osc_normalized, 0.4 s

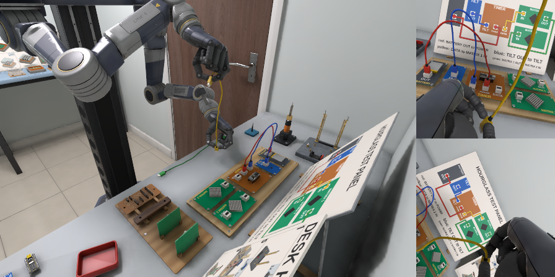R 543 55 318, 27 -34 -90, 94 30 17, 0, tips 18 35 106, 19 54 109, 7 45 63, -10 43 56, -22 42 51. L 516 122 59, 27 -68 -68, -93 -37 0, 2, tips 20 -34 107, 18 -58 108, 6 -45 62, -10 -43 55, -22 -42 51. Base. Camera 913 -362 491, -57 63 -53, 74 68 1

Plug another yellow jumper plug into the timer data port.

[0.000, 0.000, 0.000, 0.000, 0.000, 0.000, 1.00, 0.000, 0.000, 0.000, 0.000, 0.000, 0.000, 0.000, 0.000, 0.000, 0.000, 0.000, 0.000, 0.000, 0.000, 0.000, 0.000, 0.000, 0.000, 0.000, 0.000, 0.000, 0.81, -0.001, 0.058, 0.018, -0.013, -0.052, 0.012, 0.000, 0.000, 0.000, 0.000, 0.000, 0.000, 0.000, 0.000, 0.000, 0.000, 0.000, 0.000]
